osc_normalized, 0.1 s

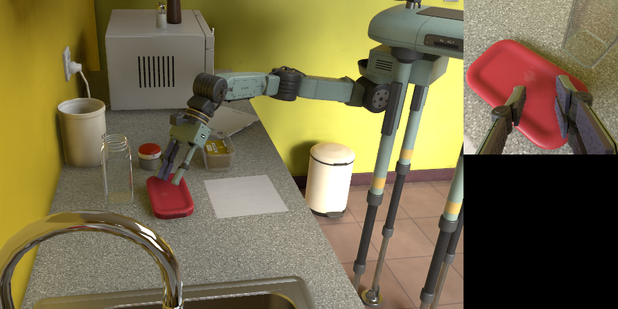R 418 817 49, -1 64 -76, 100 2 0, 35. Camera -315 1574 647, 52 -72 -46, -80 -60 4

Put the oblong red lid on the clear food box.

[-0.042, -0.044, -0.004, 0.000, 0.000, 0.000, 0.42]
